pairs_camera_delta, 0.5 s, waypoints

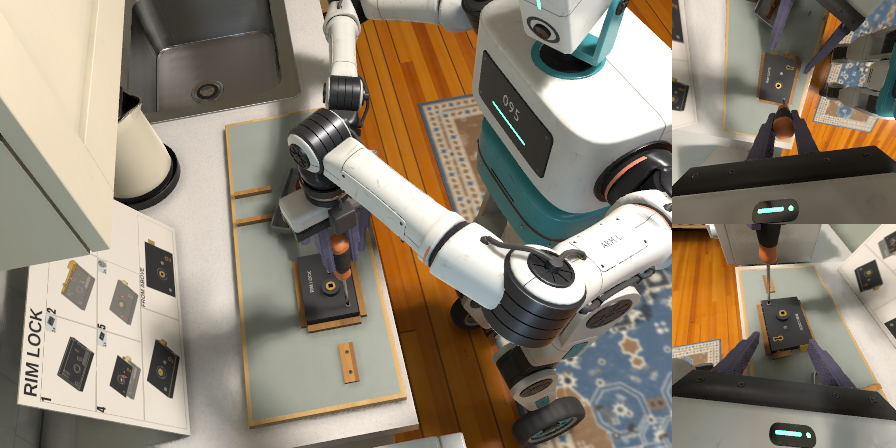R -5 30 1140, -7 98 20, -98 -11 18, 90. L 6 50 968, 10 58 81, 87 -45 21, 29. Base. Camera 1932, -9 -57 -82

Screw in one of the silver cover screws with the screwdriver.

R: position x=+0 y=+0 z=+0 | L: position x=-2 y=-6 z=-5 rotation rx=+0.5 ry=-0.8 rz=-0.8 grip=-28 | base forward=+0 left=+0 turn_left=+0.0
